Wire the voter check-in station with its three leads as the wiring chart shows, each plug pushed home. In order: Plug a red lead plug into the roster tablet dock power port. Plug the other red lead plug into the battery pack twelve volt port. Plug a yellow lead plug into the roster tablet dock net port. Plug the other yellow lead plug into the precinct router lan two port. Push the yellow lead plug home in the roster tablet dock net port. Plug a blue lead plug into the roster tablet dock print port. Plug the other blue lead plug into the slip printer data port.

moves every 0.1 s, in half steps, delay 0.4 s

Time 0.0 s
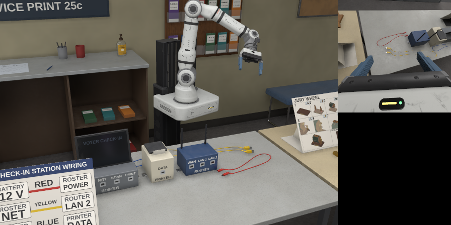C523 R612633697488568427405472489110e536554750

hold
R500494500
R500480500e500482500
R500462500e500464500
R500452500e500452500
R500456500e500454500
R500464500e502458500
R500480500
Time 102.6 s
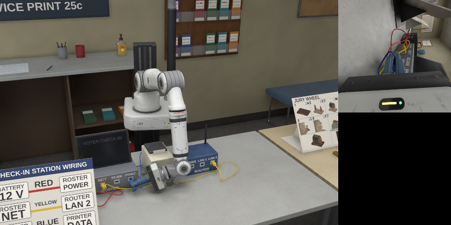C523 R461718553407528477472404496005e503615599

R495500510503502501500
R494500513503504501500
R494500516503506501500
R495500518
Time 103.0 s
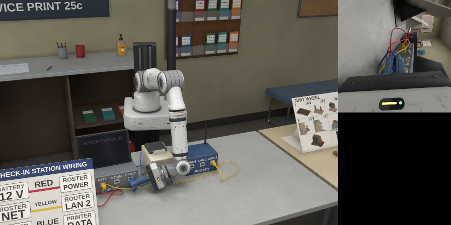C523 R460718554407528477472404496005e503614599

R494500520
R492500524
R492500524
R490500525
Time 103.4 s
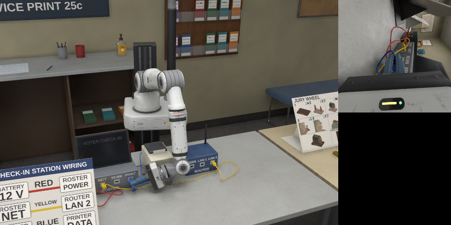C523 R460718555407529478472404495005e503614599

R491500523
R490502521503508501500
R498498504500500500500
hold
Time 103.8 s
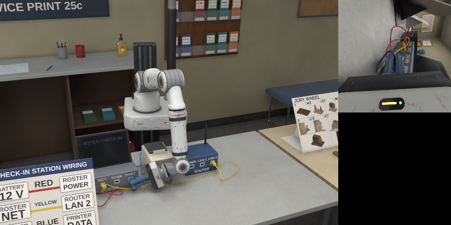C523 R460717556407529477472404495005e503613599

hold
hold
R498498504
hold
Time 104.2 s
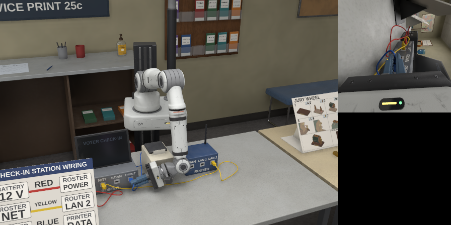C523 R460717556407529477472404495005e504613600

hold
R498498501
hold
R499498498
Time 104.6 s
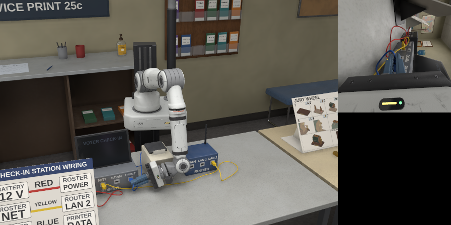C523 R460717556407529476471404495005e504613600

hold
R501498497
hold
hold
R500500500500500500500
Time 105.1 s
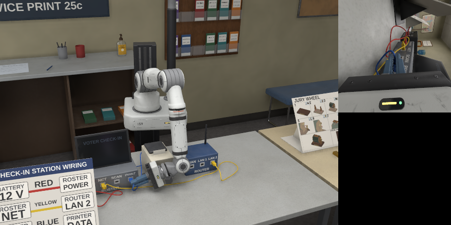C523 R460717556407529477471404495005e504613600

hold
hold
hold
R500500500500500500510
R500500500500500500509
R499498498
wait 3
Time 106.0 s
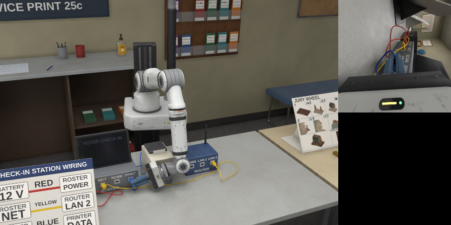C523 R460717556407529477471404495006e504613599

R503500501
R511496502
R522492505
R536486508
R545482507
R549478502
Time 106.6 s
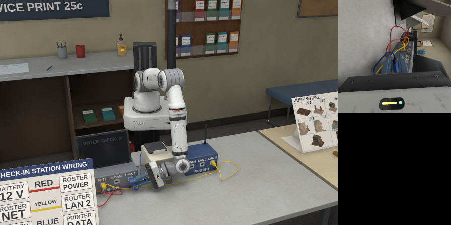C523 R460717556407529477471404495014e504613600

R543476501
R528482499
hold
hold
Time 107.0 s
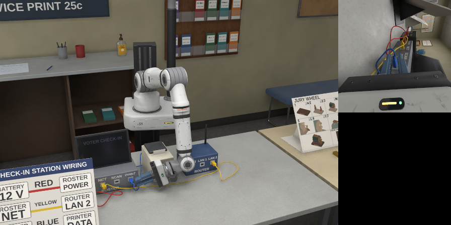C523 R466715557407529477471404495014e508611602

hold
hold
R509480492500500500516
R518456484499498498500
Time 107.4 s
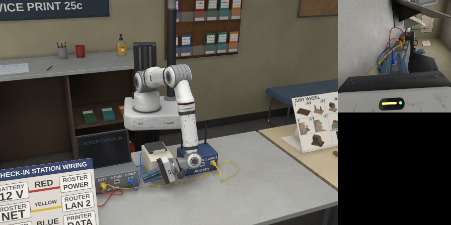C523 R473711557407529477471404495014e511609604

R521432474496494493500
R515420471491488487500
R499410469483478478500
R483406473477468467500
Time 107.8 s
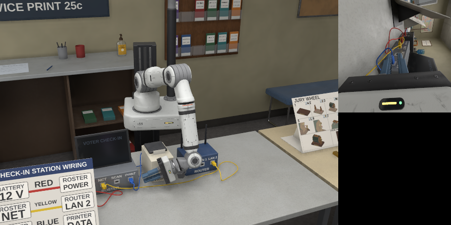C523 R474709556407529477471404495015e511609604

R469412485474460460500
R460422497475456454500
R456432509480456454500
R454436520484458456500
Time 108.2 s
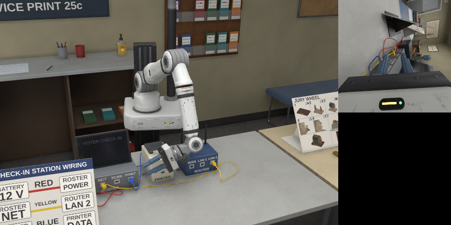C523 R475691549417539461458409500030e505587614

R452444529490462462500
R455450534494464468500
R458456539496466476500
R459460543499468484500
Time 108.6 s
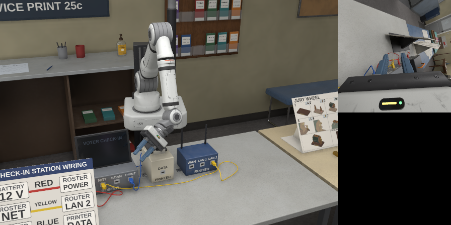C523 R466677550447553433432427496030e486563631

R458464546502468492500
R458466546504470495500
R459472548506470501500
R458474549509472506500
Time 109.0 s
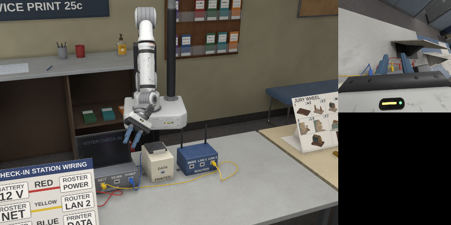C523 R457668558475558423422440481030e471552648

R459480550509470511500
R457484551510470515500
R456490554512470518500
R455494555514470522500
